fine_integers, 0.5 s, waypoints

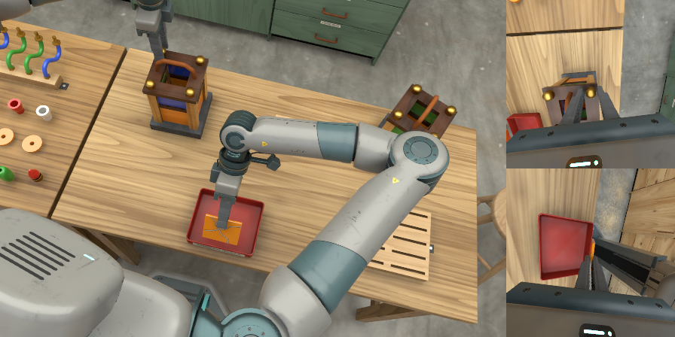R 331 -136 124, -50 1 -87, -87 1 50, 5. L 717 131 212, 0 0 -100, 100 9 0, 34. Base. Camera 74 -196 1053, 41 2 -91, 22 -97 8
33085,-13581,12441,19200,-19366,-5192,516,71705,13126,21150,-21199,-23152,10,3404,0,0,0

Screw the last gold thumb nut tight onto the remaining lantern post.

33150,-13577,12464,19192,-19357,-5195,0,71705,13188,21086,-26480,-16804,1,4,1,3,5
